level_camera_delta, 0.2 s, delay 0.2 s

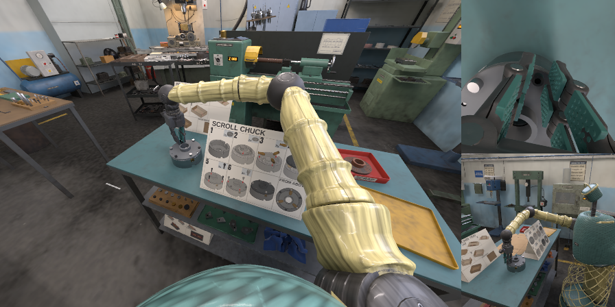R -274 469 680, -2 100 0, 74 1 67, 19. Base. Head -20 40. Camera 555, 0 64 76, 100 0 0

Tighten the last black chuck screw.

R500500501500501500488 B500500500
